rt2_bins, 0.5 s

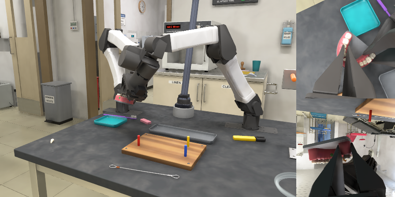R 284 -132 124, 88 11 -47, -25 94 -24, 17. L 323 -152 169, -22 -64 -74, -78 57 -26, 6. Camera 1102 282 348, -90 -38 -23, -39 92 0

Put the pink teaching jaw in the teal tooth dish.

0 128 128 129 129 128 128 230 129 129 126 129 129 128 185
